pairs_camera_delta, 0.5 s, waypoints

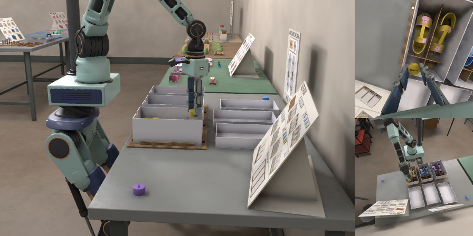R 61 -38 1482, -1 96 29, -42 -27 87, 35. Base. Camera 524, 0 -96 -29

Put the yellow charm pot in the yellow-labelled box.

position x=+0 y=+57 z=+17 grip=-2 | base forward=+0 left=+0 turn_left=+0.0
